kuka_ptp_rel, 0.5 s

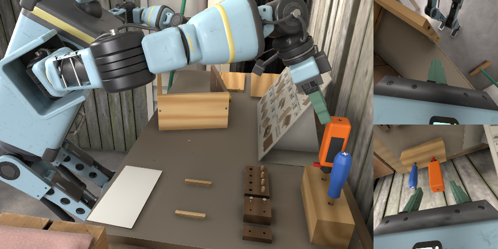R joints 148 51 -106 69 86 -75 36, 681 -467 273, 48 -16 -86, 32 95 0, 68. L joints 138 76 -108 118 121 -79 56, 389 299 120, -20 -44 -88, -35 87 -35, 0. Torso joints 345. Base. Camera 358 -1046 551, 6 88 -46, 100 -7 0

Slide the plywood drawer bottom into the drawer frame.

R: PTP_REL {A1 4.13, A2 0.21, A3 5.98, A4 8.37, A5 -0.12, A6 -10.14, A7 -9.88}
L: PTP_REL {A1 -2.30, A2 -4.86, A3 2.38, A4 -5.33, A5 -4.81, A6 1.16, A7 -30.65}
